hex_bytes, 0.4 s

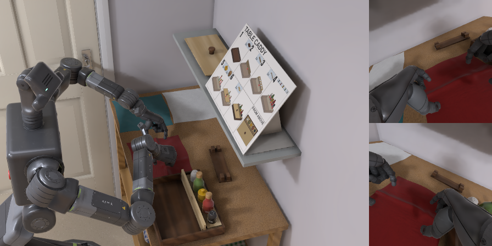R -54 1424 1451, -9 95 29, 96 1 29, 42, tips 14 8 124, 15 86 126, 6 43 73, -10 41 65, -22 40 58. L -94 1425 1595, 8 95 -30, -96 -2 -29, 40, tips 15 -9 124, 15 -85 126, 6 -44 74, -9 -39 65, -21 -39 59. Base. Camera 1468, 1 64 77, 100 -2 0

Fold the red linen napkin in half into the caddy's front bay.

7FF80580F80080080094280D80F8037FE7EF8018008008008008008008008008008018088118008008009508057F18018018077F28008008008007F4807800800800800800800
